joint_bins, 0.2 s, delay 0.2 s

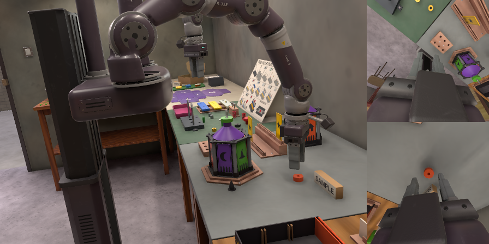R joints -8 60 31 64 0 25 -132, 495 -125 62, -1 0 -100, 64 76 -1, 50. L joints 32 2 30 122 0 26 -1, 292 331 298, 0 0 -100, 52 -85 0, 26. Torso joints 854. Base. Camera 84 -974 475, 9 96 -27, 99 -13 -11

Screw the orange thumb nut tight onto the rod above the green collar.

128 128 128 128 128 128 128 134 128 128 128 128 128 128 129 72 128 128 128 128
